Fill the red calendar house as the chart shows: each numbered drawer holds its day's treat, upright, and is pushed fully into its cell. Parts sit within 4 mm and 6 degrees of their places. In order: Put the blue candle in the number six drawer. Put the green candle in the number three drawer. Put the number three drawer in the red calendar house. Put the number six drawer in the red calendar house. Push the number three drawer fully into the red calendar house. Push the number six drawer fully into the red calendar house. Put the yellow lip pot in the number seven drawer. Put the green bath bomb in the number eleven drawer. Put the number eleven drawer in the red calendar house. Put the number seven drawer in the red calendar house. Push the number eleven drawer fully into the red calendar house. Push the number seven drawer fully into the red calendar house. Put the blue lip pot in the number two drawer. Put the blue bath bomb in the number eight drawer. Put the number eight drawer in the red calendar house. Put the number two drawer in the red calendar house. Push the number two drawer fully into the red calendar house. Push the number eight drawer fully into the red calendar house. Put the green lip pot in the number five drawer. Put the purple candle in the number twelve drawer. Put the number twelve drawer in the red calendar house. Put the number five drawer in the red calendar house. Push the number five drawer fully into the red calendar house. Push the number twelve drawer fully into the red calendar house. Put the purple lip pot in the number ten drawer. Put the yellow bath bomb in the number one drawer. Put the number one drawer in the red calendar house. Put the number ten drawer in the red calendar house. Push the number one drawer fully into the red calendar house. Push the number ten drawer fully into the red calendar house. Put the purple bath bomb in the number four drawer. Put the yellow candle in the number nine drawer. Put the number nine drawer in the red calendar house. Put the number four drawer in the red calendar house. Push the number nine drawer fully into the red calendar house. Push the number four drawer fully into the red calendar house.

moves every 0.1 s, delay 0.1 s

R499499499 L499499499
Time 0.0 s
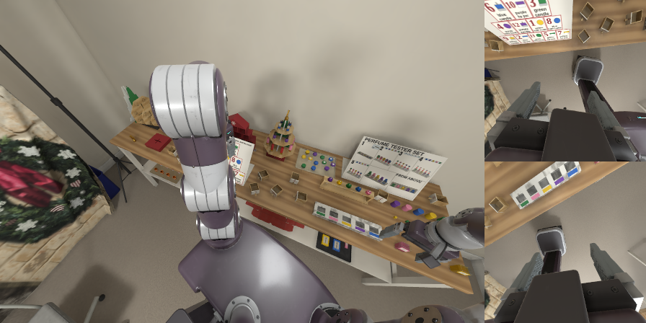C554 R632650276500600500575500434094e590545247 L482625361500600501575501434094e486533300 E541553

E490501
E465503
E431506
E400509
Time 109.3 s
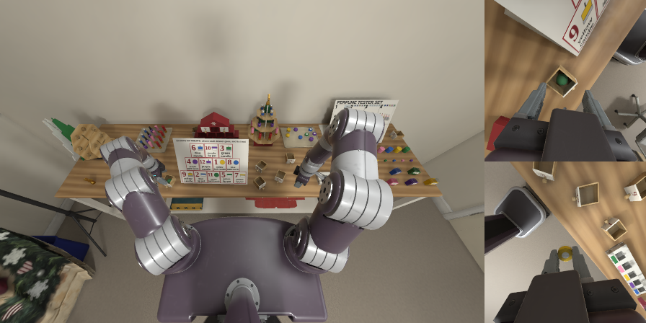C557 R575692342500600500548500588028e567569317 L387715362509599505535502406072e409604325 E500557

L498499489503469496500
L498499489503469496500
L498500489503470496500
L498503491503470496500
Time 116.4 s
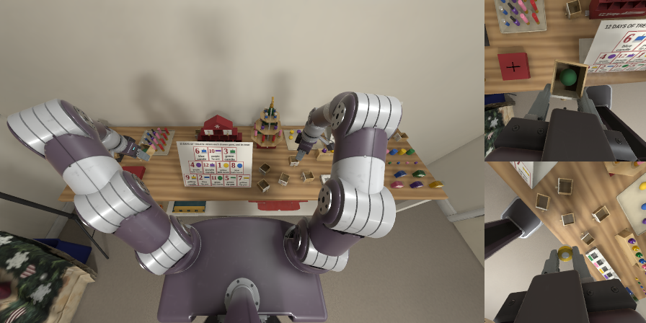C557 R571659362499600500548500588028e559555311 L385655358505597525597501476052e418556305 E500557

B537545500
B540548500
B542552500
B544555500
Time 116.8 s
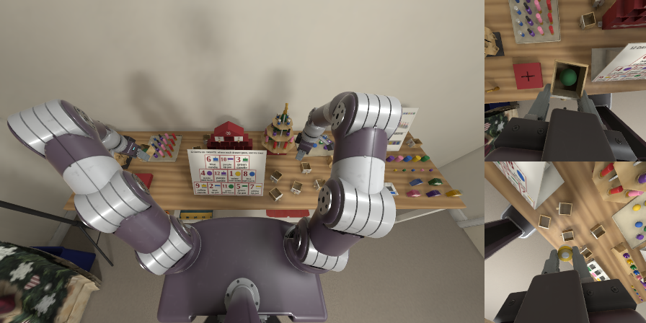C557 R571658362500600500548500588028e560555311 L386655358506597525597501476052e419556304 E500557

B545556500
B546556500
B545556500
B544555499
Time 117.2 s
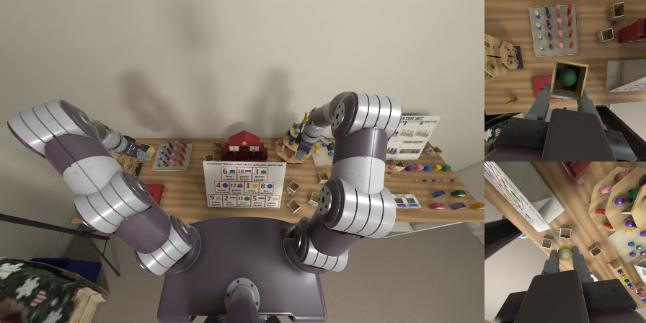C557 R572658362500600500548500588028e561555310 L386656358506597525597500476052e420556304 E500557

B542552499
B540549500
B537546500
B533540500
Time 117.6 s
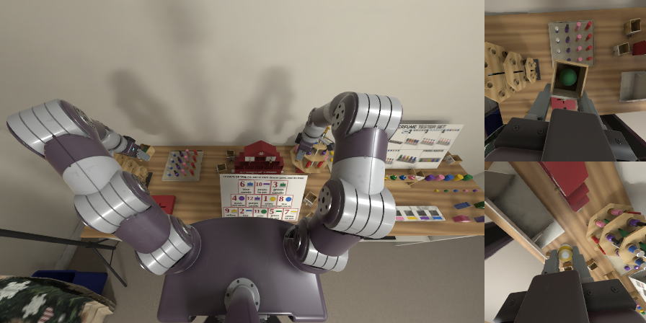C557 R572658361500600500548500588028e561555310 L386656358506597525597500476052e420555303 E500557

B528534500
B523528500
B517522500
B512515500
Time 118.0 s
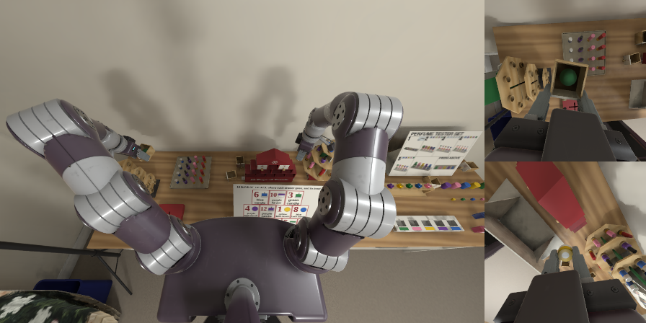C558 R572658361500600500548500588028e561555309 L387656357506597525597500476052e421555303 E500557

hold
hold
hold
hold
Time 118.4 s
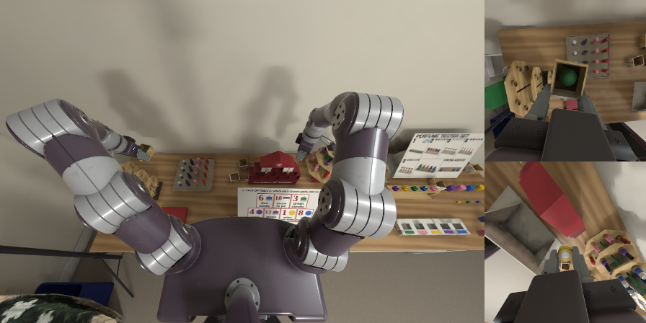C558 R572658361500600500548500588028e561555309 L387656357506597525597500476052e421555303 E500557

hold
hold
R488491500500505500500
R475484498499510501500
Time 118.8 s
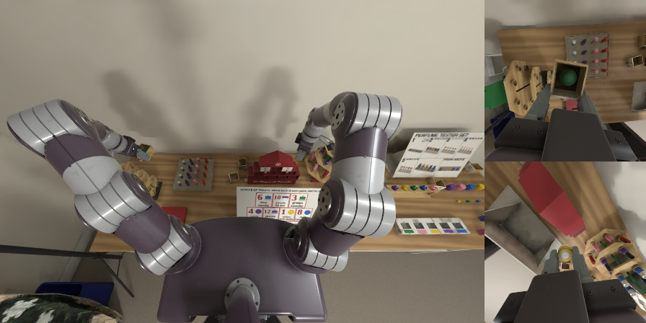C557 R571658362500600500548500588028e560555310 L386655358506597525597501476052e419556304 E500557

R460485497498515502500
R451492498498519502500
R445500500498521502500
R444508502498520503500
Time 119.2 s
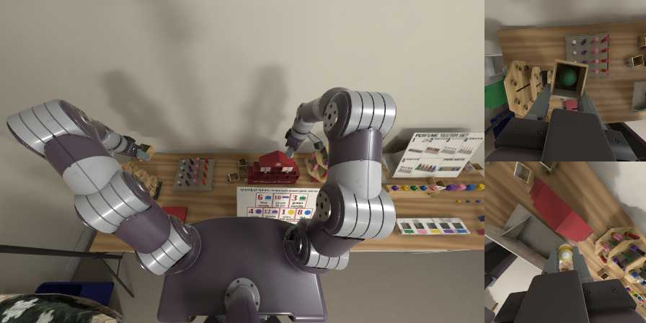C557 R556654362499600499565502576028e553552308 L386655358506597525597501476052e419555304 E500557

R447517504498517503500
R450524505499515503500
R454529505500512502500
R455532506500511502500
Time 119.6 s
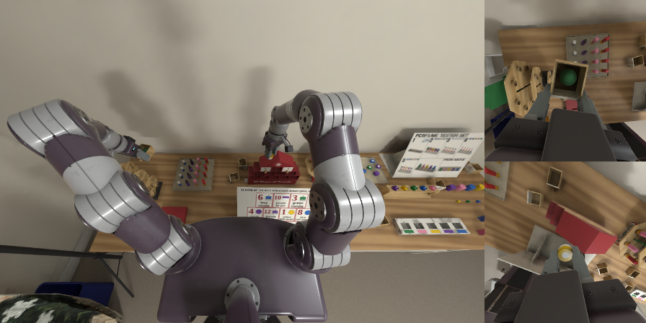C557 R534660363496600496582505557028e544556313 L386656358506597525597501476052e419555304 E500557

R456534506500511503500
R456534506500511503500
R456535506500511502500
R457535507501511502500
